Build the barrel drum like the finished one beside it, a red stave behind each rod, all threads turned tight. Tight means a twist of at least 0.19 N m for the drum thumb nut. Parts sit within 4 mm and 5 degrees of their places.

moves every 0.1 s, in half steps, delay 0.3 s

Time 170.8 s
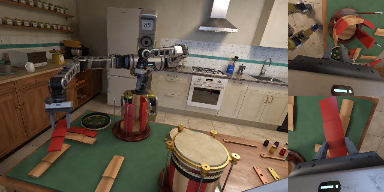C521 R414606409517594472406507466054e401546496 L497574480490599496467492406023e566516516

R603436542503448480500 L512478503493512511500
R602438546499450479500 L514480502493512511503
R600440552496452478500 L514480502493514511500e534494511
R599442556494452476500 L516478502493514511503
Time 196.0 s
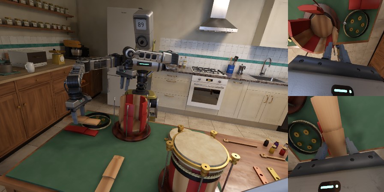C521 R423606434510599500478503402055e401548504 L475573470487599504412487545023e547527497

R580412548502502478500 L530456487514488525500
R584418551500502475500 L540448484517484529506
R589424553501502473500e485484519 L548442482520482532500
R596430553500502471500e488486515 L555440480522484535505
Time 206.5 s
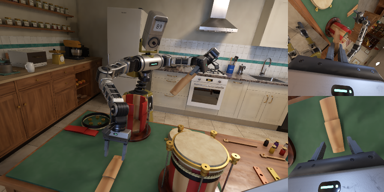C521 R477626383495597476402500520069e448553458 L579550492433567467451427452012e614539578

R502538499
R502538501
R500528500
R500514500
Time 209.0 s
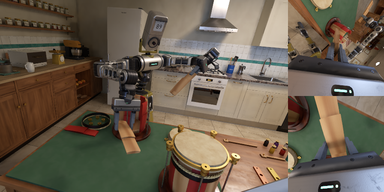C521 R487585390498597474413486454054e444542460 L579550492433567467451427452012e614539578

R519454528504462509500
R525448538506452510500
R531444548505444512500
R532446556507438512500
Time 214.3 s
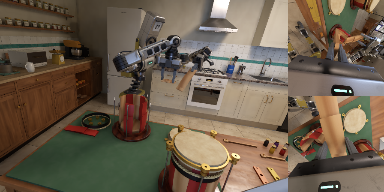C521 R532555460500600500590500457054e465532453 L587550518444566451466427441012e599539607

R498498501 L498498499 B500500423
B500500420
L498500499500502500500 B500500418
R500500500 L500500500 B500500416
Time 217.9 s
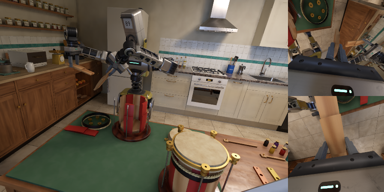C521 R384556513500600500477500403054e361531574 L452554469445573541425436515012e540537481

R516502496 L509520475500484484500
R518504496 L507520475498484483500
R517504498 L507518475498486483500
R515502498 L507518475500486484500
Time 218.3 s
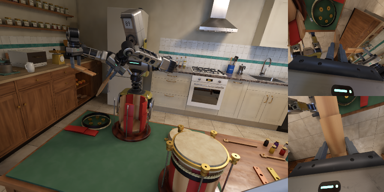C521 R388557512500600500476500403054e361531572 L453558464452580536416446506012e538535482

R514502495 L507520475500484484500
R516504494 L507518475498484483500
R516504496 L509518473498484483500
R515502498 L509518475498484485500
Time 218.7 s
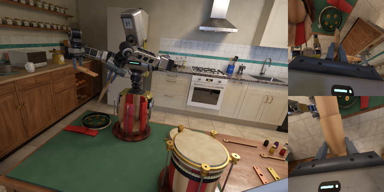C521 R391557512500600500477500403054e361530571 L455562458458585531410458496012e534533482

R516502496 L507518475498484485500
R516504496 L509516475498482485500
R516504496 L508518477498482485500
R516502496 L510518478496482484500
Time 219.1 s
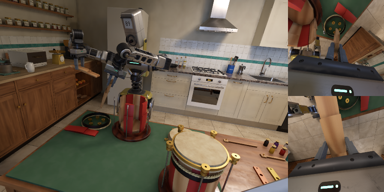C521 R394558511500600500477500403054e362530570 L457565453465590526406467487012e531533483

R516502496 L510516480495484486500
R516504496 L510516480495484486500
R516504496 L509516482495482486500
R516502496 L510516484495482486500
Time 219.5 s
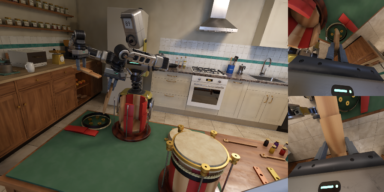C521 R398559510500600500477500403054e362529567 L459570448474594520406479473012e527532484

R515502498 L512514485495482486500
R518502496 L514516487495482486500e495492503
R516504496 L513514489495482488500
R511502499 L513514491493482488500
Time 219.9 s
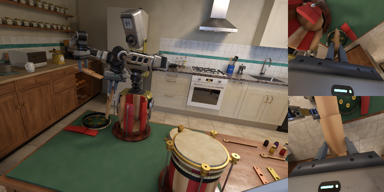C521 R401560509500600500477500403054e363529565 L461573444481597514408488462012e524532484

L515514492493482488500
L516512496493482488500
L517512498493482488500
L520512501493482488500
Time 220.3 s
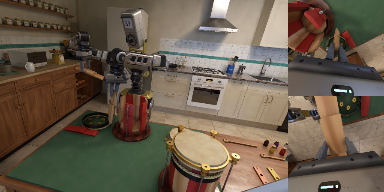C521 R404560509500600500477500403054e363528564 L464577442489599508414495450012e525531484

L522512504492480490500
L514506504494488492500
hold
L500500500500500500500
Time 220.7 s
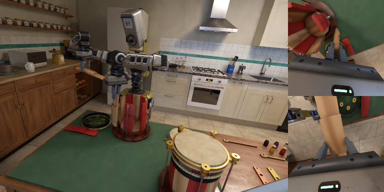C521 R404560509500600500477500403054e363528564 L468579442498600502421499439012e528530484

hold
hold
hold
L513506514
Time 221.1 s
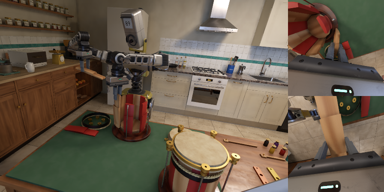C521 R404560509500600500477500403054e363528564 L469580442500600500423500436012e528530484

L529516524
L533520525
L525520521
L513522512501498498500e519502499
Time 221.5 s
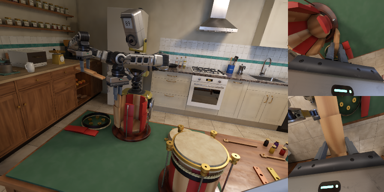C521 R403560509500600500477500403054e363528564 L471581444500600500423500436012e533530483

L507524504e508502500
L504524501500498500500
L502526501502496501500
L502526501
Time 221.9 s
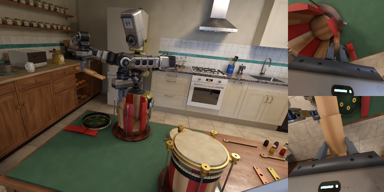C521 R404560509500600500477500403054e363528564 L475586447500600500424500435012e539530482

L502526499500498500500
R500500500 L502516499
hold
hold
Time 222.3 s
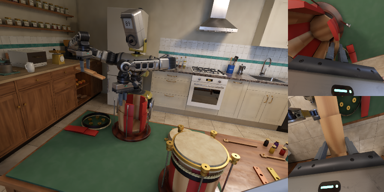C521 R404560509500600500477500403054e363528564 L476592448500600500425500434012e539533482

L500500500500500500511
hold
hold
hold
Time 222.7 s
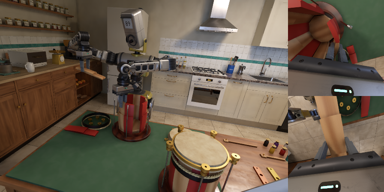C521 R404560509500600500477500403054e363528564 L476593447500600500425500434012e540534482

R502500499501500498500 L500496500
R513504489502496492500 L500480500
R527508478506494485500e508492477 L500462500
R531510475507492483500 L500452500
R529510479507492483500 L500450500
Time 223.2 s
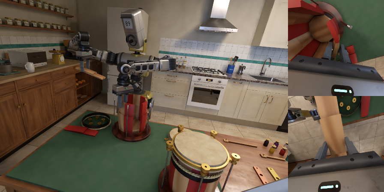C521 R404561508501600500477501403054e363528563 L476592447500600500425500433023e540533482

R528510481504492485500 L497454503501502504500
R529510479504494485500 L497462503499504510500
R529510477505494483500 L501472504498504514500
R531510477505492483500 L500478506498504514500e530486504
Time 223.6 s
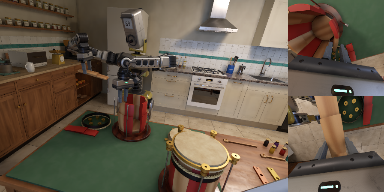C521 R410563504512599506483508402054e365528558 L476582447500600500425500434023e540529483

R529508479504492485500 L498480508499504512500e526486505
R528508481504492485500 L497480510499506512500e526496503
R527508478505494483500 L499482510498506514500
R527510478505494483500 L501484511498504514500
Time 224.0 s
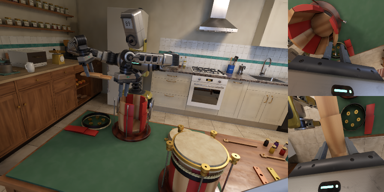C521 R417565499523597511490514401054e367529552 L476576449490599499424492436023e545526484

R529508479504494485500 L501484513498504514500
R529508479504494485500 L499482512498506514503
R529508479505494483500 L501484513498506514500
R529508479503492482500 L501486513498504514500
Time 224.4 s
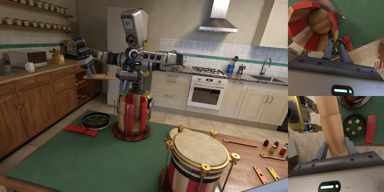C521 R423567495534593516497518402054e369531547 L476573451480598498423483439023e552527484

R529508479502492484500e513508476 L502486515497504512500
R527508478502494484500e512508478 L502484517496506514505
R526508480503494482500e513510476 L504482524497506518500
R527508478503494482500 L504478530496508524504
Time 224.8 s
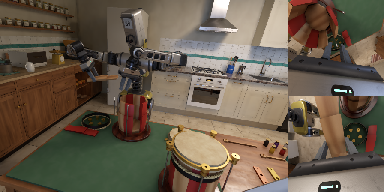C521 R429569490544587521504521402054e372534541 L475569454470595497423474442026e558527485

R529508479502494484500 L506472541492510531500
R529508479502496484500 L507468552491512535505
R529508479503496482500 L511464559490512539500
R527508478503494482500 L511462561489512541500
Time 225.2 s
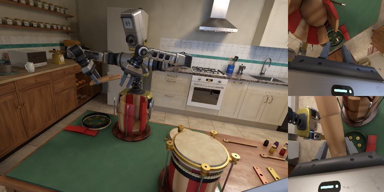C521 R435571486553581525512523403054e375536536 L476565459456590495424460448035e569529488

R527506478501494482500 L512462557487512540500
R527506478501496482500 L509464552488512536500e562518539
R529508479503496482500 L507468543490508530500e545516533
R529508479503494482500 L504474530492506523500e534512526
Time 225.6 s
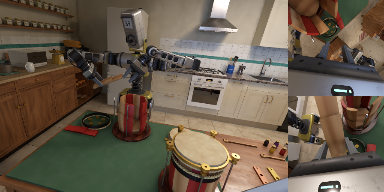C521 R441572481562573529518523404054e379541531 L478557472432573492435436459040e585535495

R519506484501496488500 L504486516494504513500e517506515
Le507502506
R500498500
hold
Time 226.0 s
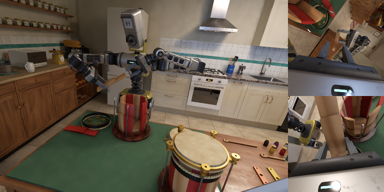C521 R447574477570564533525522406054e383545526 L479551480419557491448421468040e592538501

L500500500
hold
L496502499
L482512499
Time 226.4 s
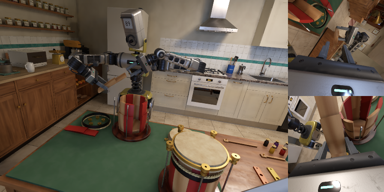C521 R447574477570563533525522406054e383545526 L479551480418557491448420469040e592538501

L468524497502500501500
L462528496
L464524496500500500500
L473518499
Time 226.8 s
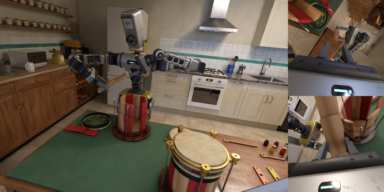C521 R447574477570563533525522406054e383545526 L476553480418557491448421468040e590538499

L484512500
L492506500
hold
hold
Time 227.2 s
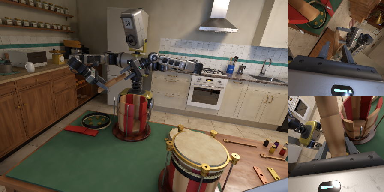C521 R447574477570563533525522406054e383545526 L470557479418557492448421468040e585539495

L500500500500500500460
hold
hold
hold
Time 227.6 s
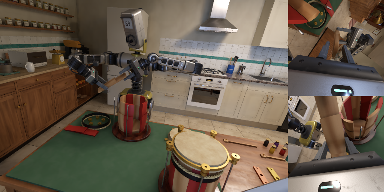C521 R447574477570563533525522406054e383545526 L469558479418557491448421468021e585539495

hold
hold
R500500500500500500521
hold
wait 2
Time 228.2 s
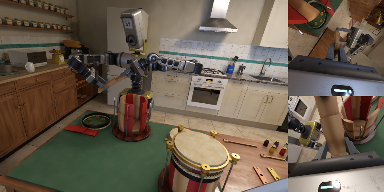C521 R447574477570563533525522406067e383545526 L469558479418557491448421468012e585539495

R494496498 L502500501
R485486494 L504502501
R476478489 L508504502
R473474486 L509506505
R469472485 L498508491502494499500
